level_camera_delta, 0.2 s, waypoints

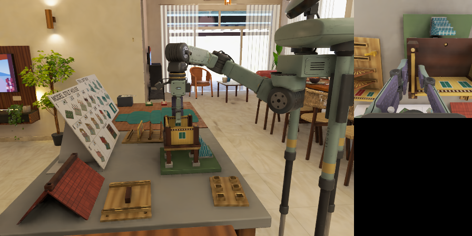R 0 238 961, 0 100 0, 8 0 -100, 20. Base. Camera 384, 0 24 97, 100 2 0

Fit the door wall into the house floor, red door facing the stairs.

R500481500500500500503 B500500500
